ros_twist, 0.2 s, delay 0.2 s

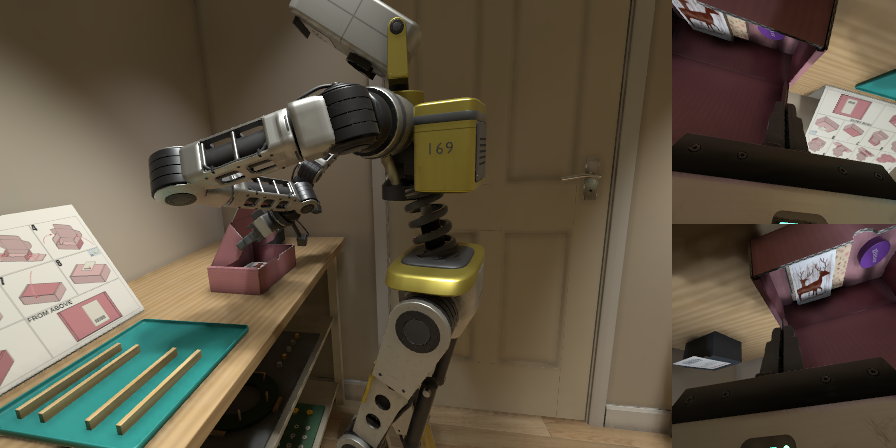R 468 -73 931, 57 14 -81, -18 98 4, 2. L 420 122 933, 80 22 -55, -29 96 -4, 2. Base. Camera -211 703 1141, 50 -84 -20, -86 -50 -6

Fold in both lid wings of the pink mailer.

right_twist: {linear: {x: -0.003, y: 0.002, z: -0.003}, angular: {x: 0.01, y: -0.02, z: 0.01}}
right_gripper: {position: 0.042}
left_twist: {linear: {x: 0.000, y: 0.000, z: 0.000}, angular: {x: 0.00, y: 0.00, z: 0.00}}
left_gripper: {position: 0.004}
cmd_vel: {linear: {x: 0.000, y: 0.000}, angular: {z: 0.00}}
